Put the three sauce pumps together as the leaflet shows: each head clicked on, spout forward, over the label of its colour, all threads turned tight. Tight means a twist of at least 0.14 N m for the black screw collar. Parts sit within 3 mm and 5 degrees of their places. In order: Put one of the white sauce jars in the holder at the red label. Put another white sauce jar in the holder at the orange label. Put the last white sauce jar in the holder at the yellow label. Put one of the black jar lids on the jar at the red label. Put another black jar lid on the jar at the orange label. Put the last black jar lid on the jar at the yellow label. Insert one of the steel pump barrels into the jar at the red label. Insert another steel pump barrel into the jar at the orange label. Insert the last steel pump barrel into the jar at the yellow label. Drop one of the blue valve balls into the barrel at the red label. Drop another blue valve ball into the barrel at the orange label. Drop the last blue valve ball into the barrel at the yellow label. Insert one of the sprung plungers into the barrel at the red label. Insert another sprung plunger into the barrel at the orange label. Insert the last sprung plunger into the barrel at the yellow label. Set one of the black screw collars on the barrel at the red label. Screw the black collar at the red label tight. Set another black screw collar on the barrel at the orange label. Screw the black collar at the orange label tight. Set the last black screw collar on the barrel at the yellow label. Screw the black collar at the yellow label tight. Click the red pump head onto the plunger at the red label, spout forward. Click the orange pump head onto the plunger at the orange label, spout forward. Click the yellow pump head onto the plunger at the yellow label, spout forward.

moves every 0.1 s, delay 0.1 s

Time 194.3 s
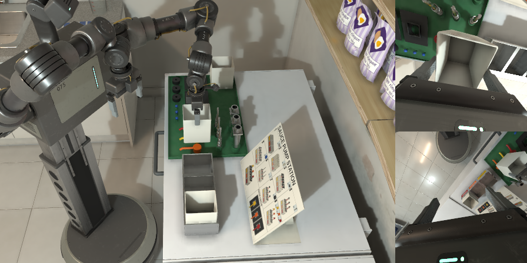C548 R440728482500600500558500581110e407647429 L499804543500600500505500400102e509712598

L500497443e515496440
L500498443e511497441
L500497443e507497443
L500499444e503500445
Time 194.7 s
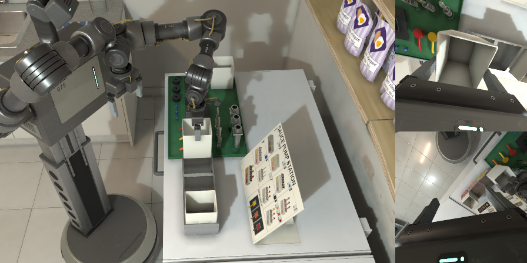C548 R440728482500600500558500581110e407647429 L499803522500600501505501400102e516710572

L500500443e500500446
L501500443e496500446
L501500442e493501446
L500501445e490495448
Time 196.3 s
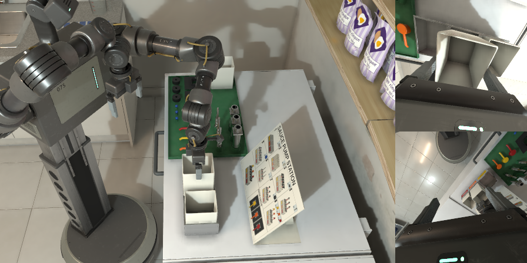C548 R440728482500600500558500581110e407647429 L500805475500600500505500400102e510709528

L502511500
L500516500
L500526499
L499534500
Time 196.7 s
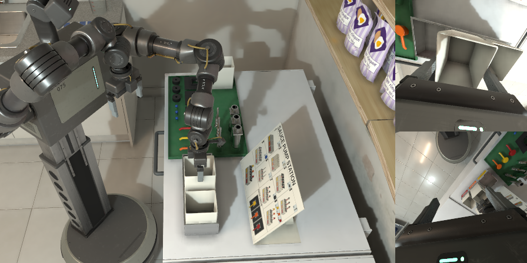C548 R440728482500600500558500581110e407647429 L501810475500600500505500400102e510712528

L500534501
L500529501
L500520500
L499511500
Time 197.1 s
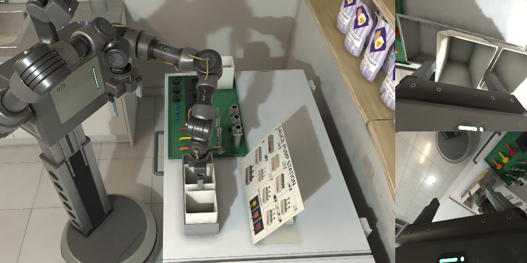C548 R440728482500600500558500581110e407647429 L501823475500600500505500400102e510722526

L499504499
hold
L500500500
hold
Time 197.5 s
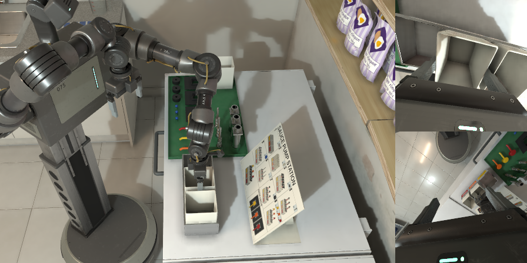C548 R440728482500600500558500581110e407647429 L501826475500600500505500400102e509724525

L500500501500500500510
hold
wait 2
L500500500
hold
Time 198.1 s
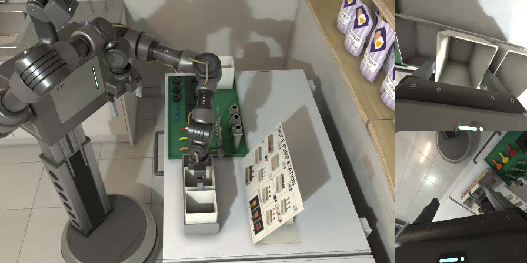C548 R440728482500600500558500581110e407647429 L501826475500600500505500400107e509724526

L500498500
L500488500
L500476502
Re500499500 L502469515e508474518
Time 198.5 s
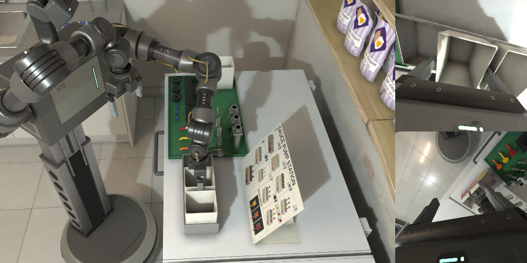C548 R440728482500600500558500581110e407647429 L501825475500600500505500400110e509723526

L505470531
L508480546
L508492554
L509499558
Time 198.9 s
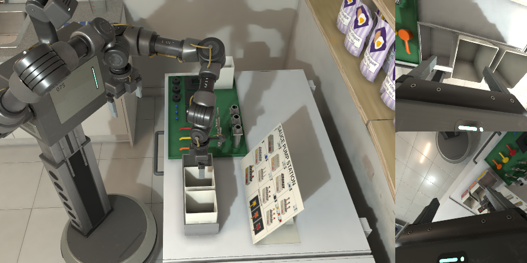C548 R440728482500600500558500581110e407647429 L503814486500600500505500400110e514714538

L510501557
L509502556e502497554
L509502556e499496556
L508501556
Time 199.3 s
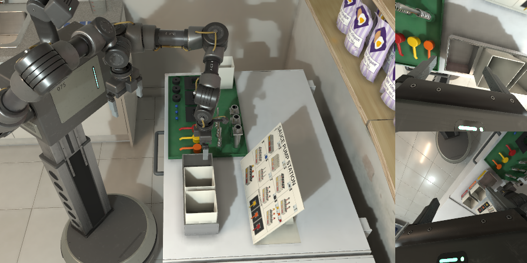C548 R440728482500600500558500581110e407647429 L507814510500600500505500400110e516713561

L509502557
L509502557
L509502556
L509502556
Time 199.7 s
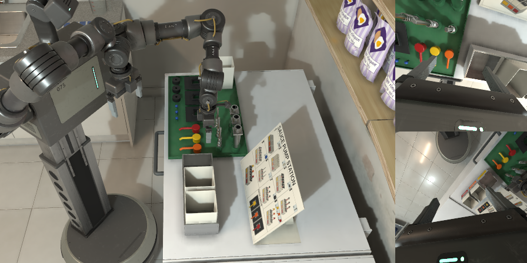C548 R440728482500600500558500581110e407647429 L511814533500600500505500400110e513713585

L509502556
L509501556
L509501557
L509501557
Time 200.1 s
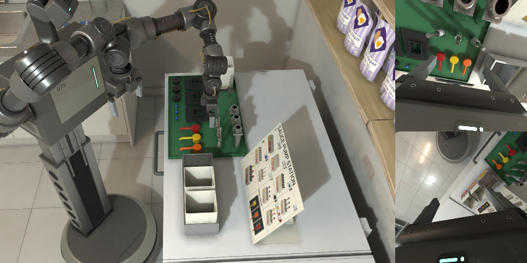C548 R440728482500600500558500581110e407647429 L515815556500600500505500400110e504715607

L509502556
L509502556
L509501556
L509501556
